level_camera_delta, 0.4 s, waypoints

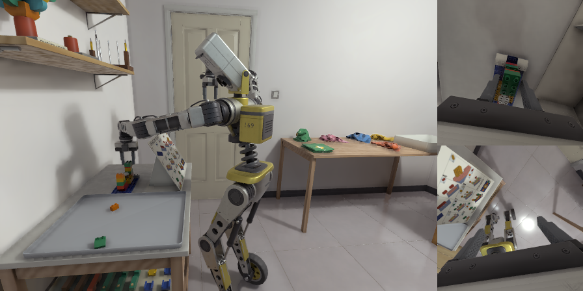R -52 37 1388, 0 100 0, 54 0 84, 110. L -505 395 1127, 0 100 0, 99 0 15, 44. Base. Camera 503, 0 25 97, 100 -1 0

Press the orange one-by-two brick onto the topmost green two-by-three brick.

R500500500 L503473488500496500500 B500500500
